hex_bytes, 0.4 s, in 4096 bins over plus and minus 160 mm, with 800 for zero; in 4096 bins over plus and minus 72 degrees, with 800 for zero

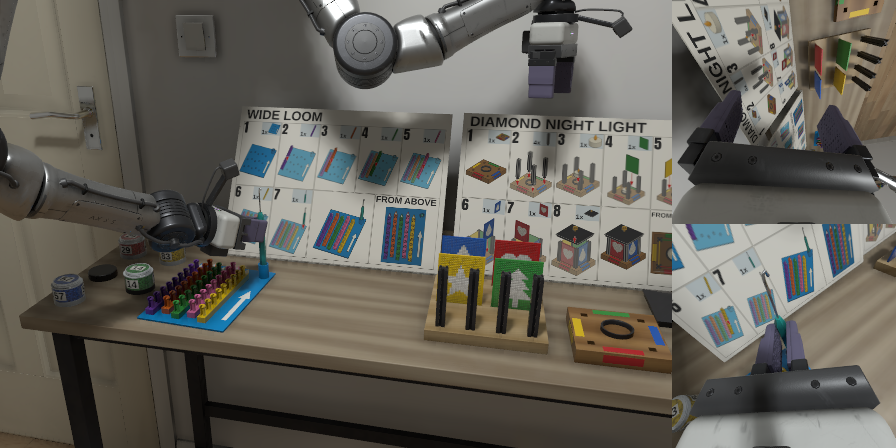R -144 399 1004, 69 34 64, 68 0 -73, 10. L 356 170 1050, 2 100 -9, -56 -6 -83, 94. Base. Camera 1300, 0 36 93, 100 1 0

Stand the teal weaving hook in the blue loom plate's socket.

77F7FE831800800800FFF800800800800800800000800800800
